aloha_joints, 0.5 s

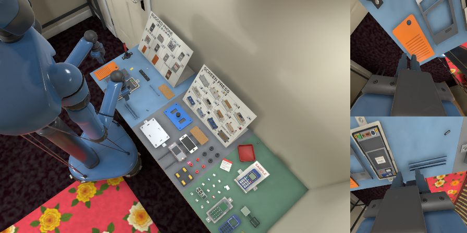R joints -35 -9 122 -1 -111 37, 342 -50 86, 0 1 -100, -3 -100 -1, 36. L joints 13 -12 125 0 -112 -59, 366 274 91, 0 0 -100, -73 -69 0, 13. Torso joints 748. Base. Camera 147 -804 1407, 25 32 -92, 79 -61 0
[0.220, -0.217, 2.189, 0.002, -1.948, -1.034, 0.14, -0.612, -0.163, 2.126, -0.009, -1.935, 0.641, 0.38, 0.748, 0.000, 0.000, 0.000]

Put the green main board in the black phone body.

[0.219, -0.217, 2.189, 0.001, -1.949, -1.034, 0.14, -0.202, -0.313, 2.253, -0.021, -1.884, 0.492, 0.38, 0.748, 0.000, 0.000, 0.000]
